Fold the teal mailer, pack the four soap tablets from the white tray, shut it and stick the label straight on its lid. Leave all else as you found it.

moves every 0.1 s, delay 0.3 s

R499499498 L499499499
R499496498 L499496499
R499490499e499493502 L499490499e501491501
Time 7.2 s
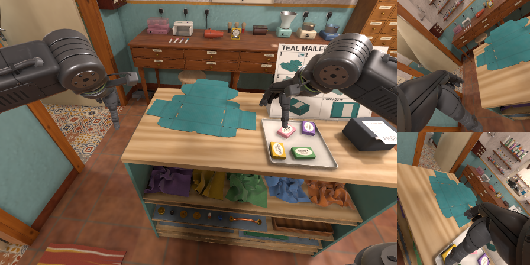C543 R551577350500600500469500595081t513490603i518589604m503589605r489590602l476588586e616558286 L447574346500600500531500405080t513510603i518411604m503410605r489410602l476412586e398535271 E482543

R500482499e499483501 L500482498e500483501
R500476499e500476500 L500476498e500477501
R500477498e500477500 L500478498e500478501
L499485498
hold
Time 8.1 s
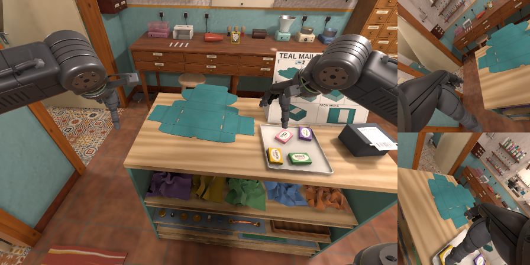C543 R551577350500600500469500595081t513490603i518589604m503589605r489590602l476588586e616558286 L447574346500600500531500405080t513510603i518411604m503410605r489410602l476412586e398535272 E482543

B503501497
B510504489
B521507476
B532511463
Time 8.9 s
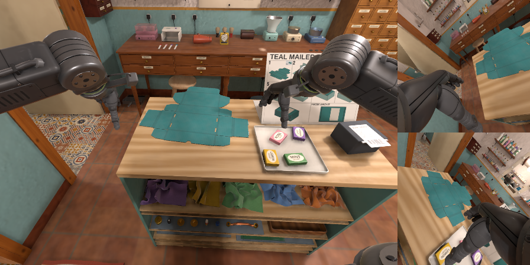C543 R550577351500600500469500595081t513490603i518589604m503589605r489590602l476588586e615559287 L447574347500600500531500405080t513510603i518411604m503410605r489410602l476412586e398536269 E482543

B556518436
B554517439
B548515446
B540513455
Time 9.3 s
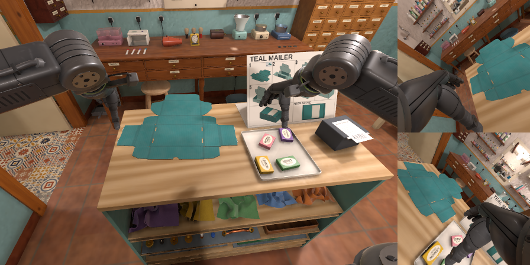C543 R551577350500600500469500595081t513490603i518589604m503589605r489590602l476588586e616558286 L447574346500600500531500405080t513510603i518411604m503410605r489410602l476412586e399535272 E482543

B530510465
B519507478
B508503491
hold
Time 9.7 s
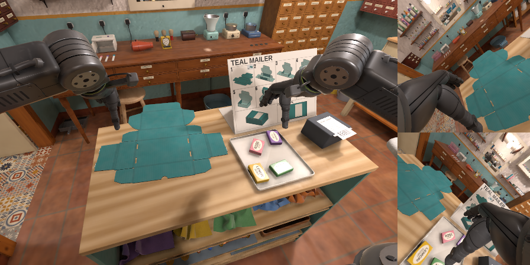C544 R551577349500600500469500595081t513490603i518589604m503589605r489590602l476588586e617558284 L447574345500600499531499405080t513510603i518411604m503410605r489410602l476412586e399535268 E482543

hold
hold
hold
hold
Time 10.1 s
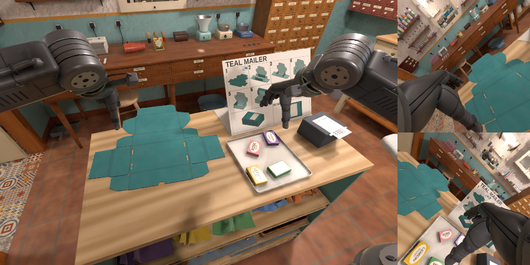C543 R551577350500600500469500595081t513490603i518589604m503589605r489590602l476588586e616557285 L447574345500600500531500405080t513510603i518411604m503410605r489410602l476412586e398535271 E482543

hold
hold
hold
hold
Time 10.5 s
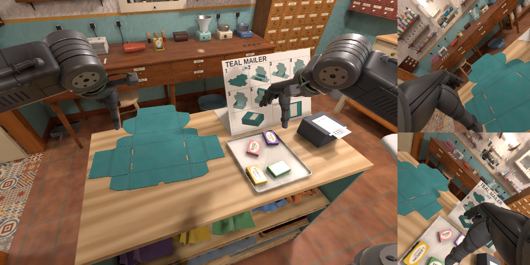C543 R551577350500600500469500595081t513490603i518589604m503589605r489590602l476588586e616558286 L447574346500600500531500405080t513510603i518411604m503410605r489410602l476412586e399535271 E482543

hold
E503501
E521508
E547518
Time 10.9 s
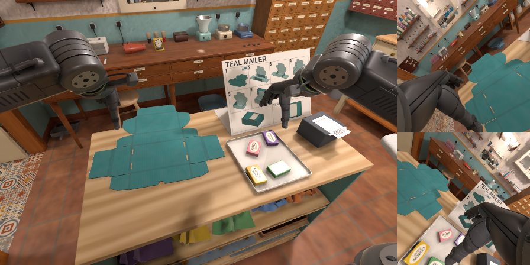C543 R551577350500600500469500595081t513490603i518589604m503589605r489590602l476588586e616558286 L447574346500600500531500405080t513510603i518411604m503410605r489410602l476412586e398535272 E482543

E569526
E571527
E551519
hold
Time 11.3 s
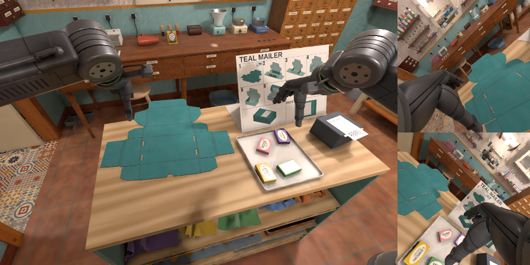C546 R563576345500600500478500598081t513490603i518589604m503589605r489590602l476588586e621557274 L459573351500600500522500402080t513510603i518411604m503410605r489410602l476412586e403534282 E487545

hold
hold
hold
hold
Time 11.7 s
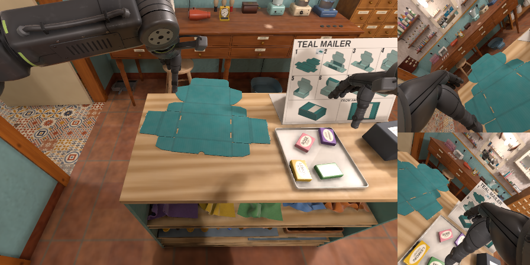C550 R586574330500600500500500600081t513490603i518589604m503589605r489590602l476588586e628556249 L486571358500600500501500400080t513510603i518411604m503410605r489410602l476412586e417533302 E500550

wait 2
Lt500503499i500496498m500498499
Lt500510495i500489494m500493496r500496498l500498499
Lt498515491i500485491m500486491r500490494l500494496
Lt500516488i500482488m500485490r500483489l498487490
Lt500511491i500487490r500487491l498487488
Lt500506494i500491492m500492494l499491491
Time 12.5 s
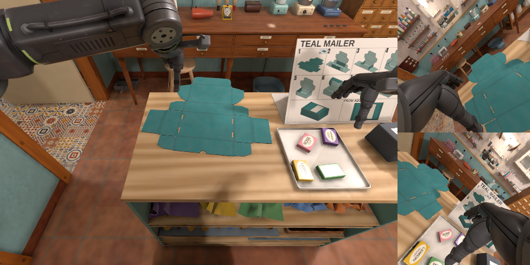C550 R586574329500600500500500600081t513490603i518589604m503589605r489590602l476588586e628556248 L487571358500600500500500400080t513514602i518408603m503408604r489409602l476412585e417533303 E500550

Lt500503497i500494494m500495496r500495495
Li500496495l500497496
Li500497496l499497496
Li500497496
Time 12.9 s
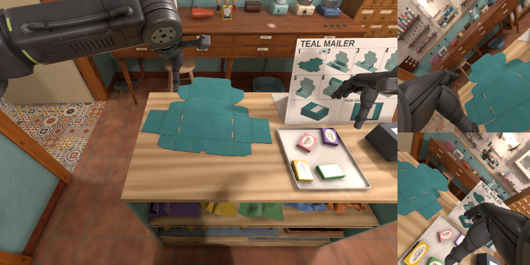C550 R586574329500600500500500600081t513490603i518589604m503589605r489590602l476588586e628556248 L487571358500600500500500400080t512530591i517394595m503393594r489394592l475400576e417533303 E500550

Li501497496r500499500
Li501497496
Li501497496
Li500497496
Rt500497499i500504498m500502499 Li500497496
Rt500490495i500512494m500508496r500505498l500502499 Li500497496
Rt500484490i500517489m500514492r500509495l499506496 Li500498496
Rt499484488i500517488m500514491r500516489l498513489 Li500498496
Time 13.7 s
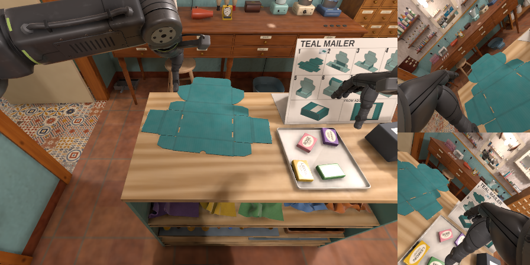C550 R586574329500600500500500600081t513490603i518589604m503590605r489590602l476588586e628556248 L487571358500600500500500400080t512532589i518390592m503389591r489389588l475396572e417533303 E500550

Rt499489491i500513490m500513490r500516488l498514487 Li500499497
Ri500508492m500508493l499510490 Li500501500
Rt501498498i500503497
Rt501499499i500500499l500503496
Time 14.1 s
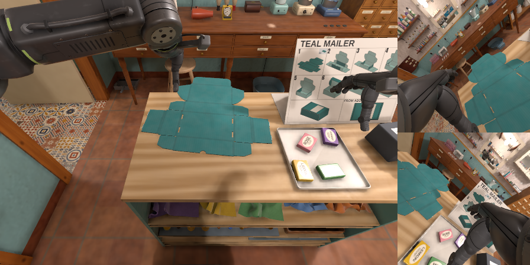C550 R586574329500600500500500600081t512473593i518606595m503604596r489603594l475597579e628556248 L487571358500600500500500400080t512532589i518389589m503389591r489389588l475396571e417533303 E500550

R497503502t501502502i500493505m500496503r500496503l502496504 L497503501500501500500t500497503i500504503m500504503r500504503l501503504
R489516517499499500500t500508507i500488509m500490508r500490508l502491509e494512522 L489518511499503500500t500491507i500509507m500509507r500510507l502508509e496499498
R480532534497498500500t500511508i500487509m500488509r500488509l501489510e488519539 L479534523497506500500t500489509i500512509m500512509r500513509l502511510e494500497
R473543548496498500500t500510506i500487508m500488508r500488508l500489508e483519551 L472547533496508500500t500491507i500512509m500512509r500512508l501511509e492508498
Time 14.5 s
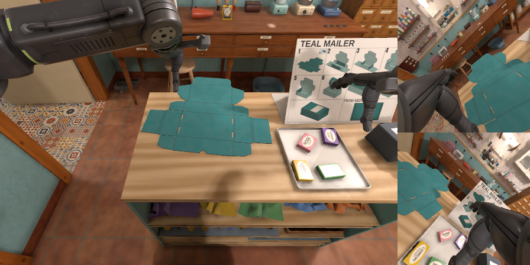C550 R586574329500600500500500600081t513469590i518610590m503610591r489610588l475604571e628556248 L487571358500600500500500400080t512531589i518390590m503389591r489389588l475396571e417533303 E500550

R469550555496497499500t500506504i500487507m500488507r500487507l500490507e479515555 L468552538496510500500t500494504i500513508m500512508r500511507l500510507e492521501
R467551556497497499500t500504502i500489505m500488504r500488504l500490506e476508555 L466554538497510500500t501496502i500514506m500513505r500511505l500510506e493533504
R467552556497497499500t500504503i500488503m500488503r500489502l500490505e472507554 L466555538497510501500t500495502i500515504m500514502r500511503l500508505
R468551555497497499500t500506503i500491501m500489501r500490501l500490503e467511554 L466556537497510501500t500493503i500511501m500512500r500510501
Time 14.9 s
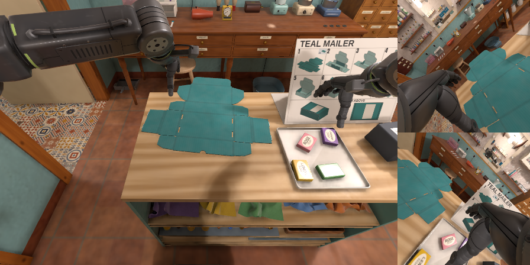C550 R581583339499600496499504600081t513480598i518594601m503596602r489596599l477588586e625560257 L482581365499600496494496400080t512520598i518403600m503403602r489403598l477409583e416533302 E500550

R468552556497497499500t500508503i500489500m500488500r500487500l500495502e461517553 L467557537497510501500t500492504i500509500m500512500r500511500l500503502
R469553556497497499500t500510503i500491500m500489500r500489500l500498500 L467557538497511500500t500491503m500507500r500512500l500506503
R468553556497497499500t500511502i500496500m500495500r500495500 L467556538497511500500t500490502i500506500m500505500r500506500l500507503
R468553556497498499500t500512501i500497500m500497500r500498500 L467556538497510501500t500491501i500505500m500504500r500505500l500504502
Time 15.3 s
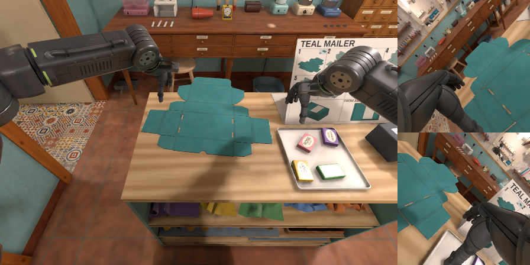C550 R572599356500600491495509600081t513487602i517579606m503581605r489581602l477574592e618563273 L472598376498600492483492402080t512513602i517421605m503420605r489417602l476417589e415543303 E500550

R470549552498498499500t500507501i501500500m500499500r500499500 L469553535497509501500t500489500l501504501
R478536537t500514501i500492500m500495500 L477539525498507501500t500494501i500504500
R487521520t500502500i500499500m500499500 Lt501478499i500512499m500507499l500501500
Rt500501499 Lt500497500i500499500m500501500
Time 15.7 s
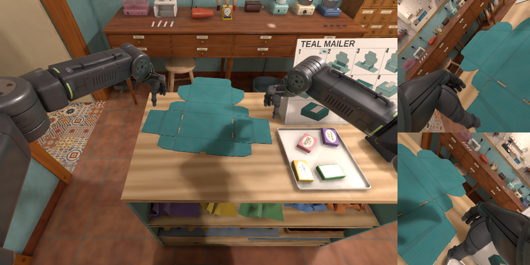C550 R564614371501599487493513599061t513499605i517573605m503573605r489573602l477574591e604569288 L464613387497599488473488404063t513503604i517427605m503426605r489426602l476424591e420554306 E500550

R498502500501500500500t500499499 Lt501489499i500503500m500503500
Rt501514499i500493499m500496499 L500499498501500500500t500507500i500494501m500497501l500500499
Rt500501500i500501500m500501500
Rm500501500 Li500496500l500500499
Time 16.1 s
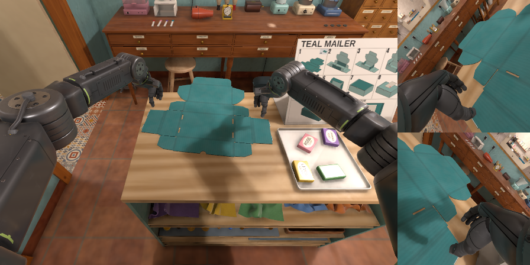C550 R559623380501599486491514599053t513506605i518570606m503571605r490572602l477574591e593573295 L458623393495599486468486407043t513488605i517433605m503431605r489428602l478429593e428562307 E500550

Ll499495498
hold
L500498496
R500498498 L500498495
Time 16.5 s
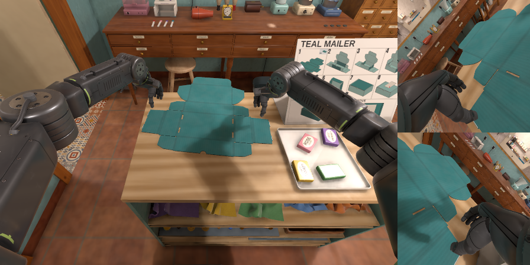C550 R559623381501599486491514599049t513509605i518570605m503571605r490572602l477574591e593573295 L458623393495599487468486406050t513492605i517429606m503429606r489428602l478432593e429562308 E500550

hold
Ll500500499
Ll499496499
hold
hold
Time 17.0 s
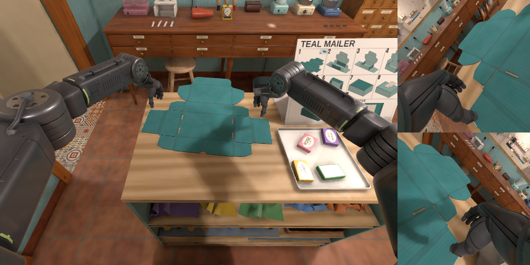C550 R559623381501599486491514599052t513507605i518572606m503571605r490572602l477574591e593573295 L458623393495599487468486406052t513493605i517429605m503429606r489428602l478430593e427562307 E500550

R499512498 L500512497l500499499
R498524497 L502524496l500499499
R498531496 L502531495l500499499
R497529496 L502529495l499500500
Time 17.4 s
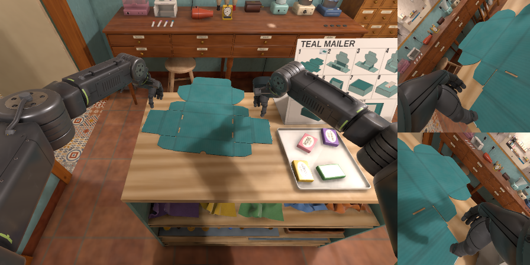C550 R559623381501599486491514599052t513507605i518572606m503571605r490572602l477574591e593573295 L458623393495599487468486406052t513493605i517429605m503429606r489428602l477427592e427562307 E500550

R498520496 L501519496
Ll500500499
Lm500499500l499495498
Ll499495498
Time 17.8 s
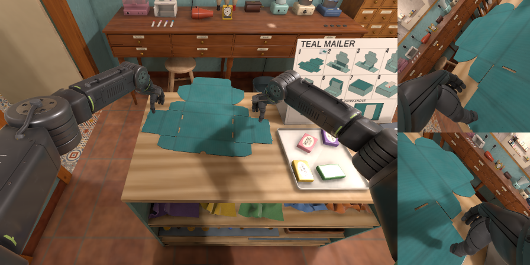C550 R558629380501599486491514599052t513507605i518572606m503571605r490572602l477574591e592576295 L459629392495599487468486406052t513493605i517429605m503429606r489428602l478429593e429566307 E500550

hold
Ri500499500 L500503498l500500499
R499503498i500499500 L501503497l499497499
R494501493 L504501491i501500500
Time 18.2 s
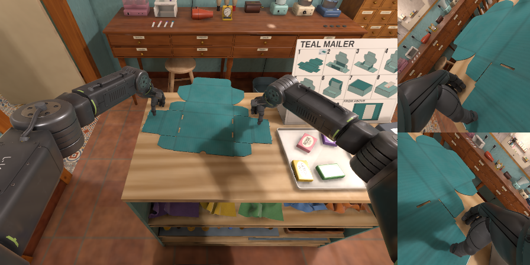C550 R558632380501599487491513599052t513507605i518573605m503571605r490572602l477574591e592578295 L459632393496599488468487406052t513493605i517428605m503428605r489428602l478430593e430567308 E500550

R488499485i500499500 L507499481
R484499469499499500500i501498500e516499490 L504499463499499500500e459485490
R484499455499497500500 L498499446499498500500l500500499
R486499444 L492499433499497500500l499496499
R487499438499496500500i501498501 L489499426499497499500
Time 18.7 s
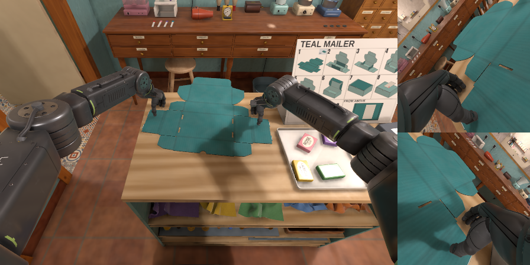C550 R557632379501599487492513599053t513507605i517573605m503571605r490572602l477574591e592578294 L460632391496599488468487406052t513493605i518428605m503428605r489428602l478430593e427567307 E500550

R487499437 L487499424498497499500
R488499437499496500500 L487499424498497499500i499501501l500499499
R488499437i500499500 L487500425498497500500l500499499e455493465
R488500437498496500500 L487501425498497500500l500499499e460494465
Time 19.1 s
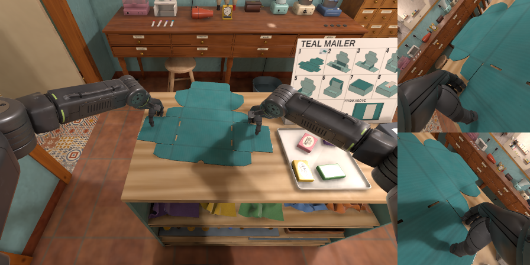C550 R552632365502599487489513599052t513507605i518572605m503571605r490572602l477574591e601578287 L458632374495599488470487405053t513493605i518428605m503428605r489428602l477428593e410561300 E500550

R488500437 L487501426498497500500i500502500l500500499
R488500437499496500500e516497479 L487501425498496500500
R488500437499497500500i499499499 L487501425l499496499
R488500439499496500500 L488501427499497500500
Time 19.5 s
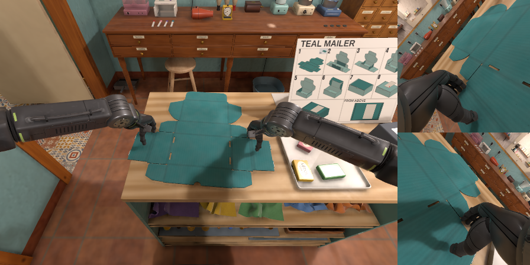C550 R549631347502599488486513598052t513507605i518571606m503571605r490572602l477574591e609578280 L455631353496599488473488404053t513493605i517427606m503428605r489428602l478429593e395559290 E500550

R489499447i499500500 L490501438499497500500
R491499459 L492501451i500502500l500499499
R495500474 L495501469
R498497487499499500500 L497498483i500501499
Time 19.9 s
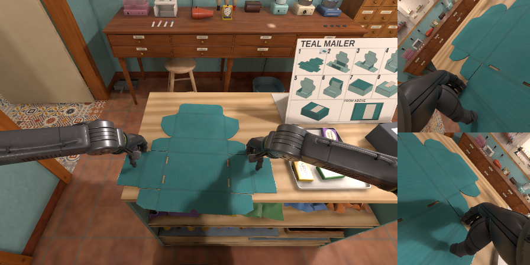C550 R545632330503599487483513598052t513507605i518571605m503571605r490572602l477574591e614578273 L451631334496599488476487404053t513493605i517428606m503428605r489428602l478430593e384559278 E500550

R502482498i501499500 L496482496l499496499
R505466506e505480505 L494466505
R505465507e506479505 L495465507
L497476504i500499501l500499499
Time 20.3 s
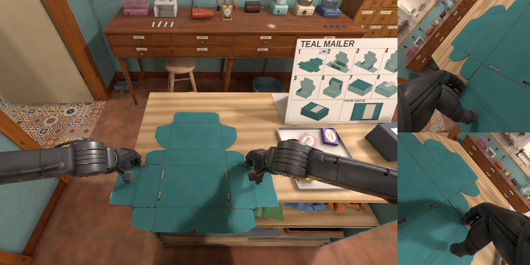C550 R543631319503599487481513597052t513507605i517572605m503571605r490572602l477574591e615578270 L449631320497599488478487403052t513493605i517429606m503428605r489428602l478430593e380560271 E500550

Ll500499499
Ll500499500
Ll499500500
Ll499499500
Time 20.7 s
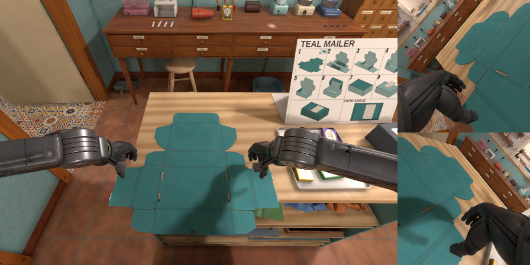C550 R544623320503599487480514597052t513507605i518571605m503571605r490572602l477574591e617573271 L447623321497599487478487403052t513493605i517429605m503428605r489428602l478428592e379556269 E500550

Ll499498499
Ll500497499
L500500500l500497499
Ll499497499
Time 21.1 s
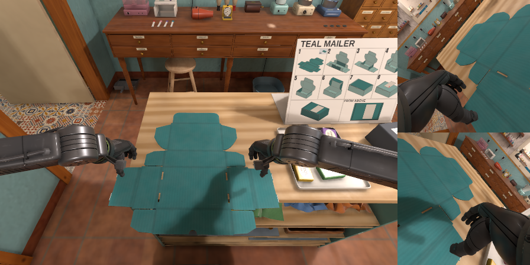C550 R544622320503599486480514597052t513507605i518571605m503571605r490572602l477574591e617572271 L447622321497599487478486403052t513493605i517429606m503428605r489428602l477429593e379556269 E500550

L500500501l499498499
Ll499498499
Ll500498499
hold
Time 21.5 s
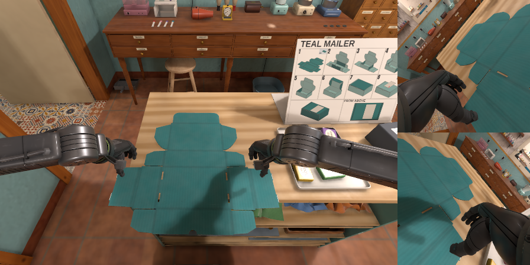C550 R544622320503599486480514597052t513507605i518571605m503571605r490572602l477574591e617572271 L447622321497599487478486403052t513493605i517429606m503428605r489428602l477427592e379556269 E500550

hold
Ll499497499 B496500500
B485502500
B470504500
R500497495 B455506500
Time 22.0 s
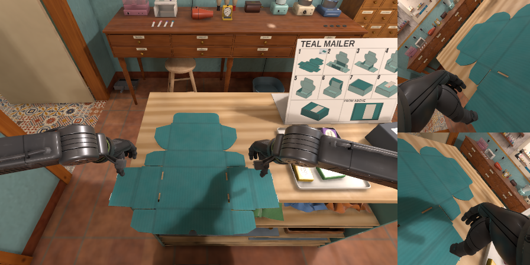C550 R544622320503599486480514597052t513507605i518571605m503571605r490572602l477574591e617572271 L447622321497599487478486403052t513493605i517429606m503428605r489428602l478429593e379556269 E500550

B446507499
B441508499
B444507499
L500501502 B451506500
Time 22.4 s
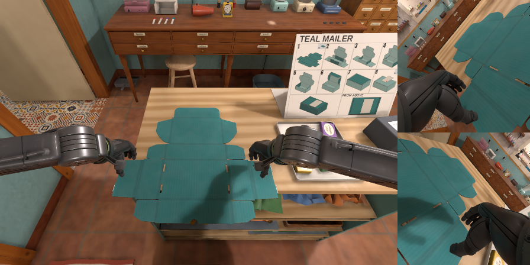C551 R544622319503599486480514597052t513507605i518571605m503571605r490572602l477574591e617572269 L447622320497599486478486403052t513493605i517429606m503428605r489428602l478429593e378555266 E500550

B463505500
B479503500
hold
hold
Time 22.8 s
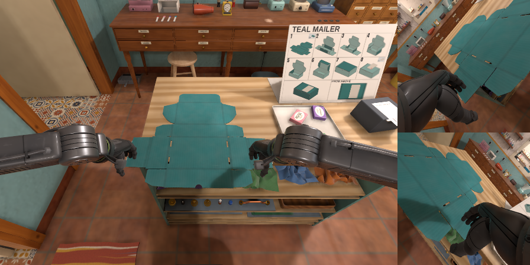C550 R544622321503599487480514597052t513507605i518571605m503571605r490572602l477574591e617572273 L447622322497599487478487403052t513493605i517429606m503428605r489428602l478429593e379556271 E500550

hold
hold
hold
hold
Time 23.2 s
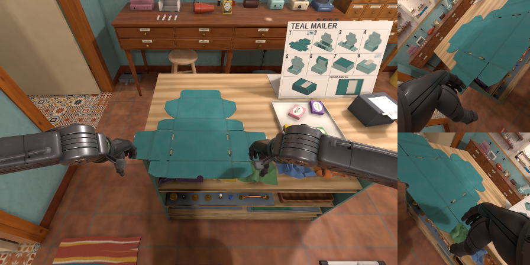C550 R544622320503599487480514597052t513507605i518571605m503571605r490572602l477574591e617572272 L447622322497599487478486403052t513493605i517429606m503428605r489428602l478429593e379556269 E500550

hold
hold
hold
hold
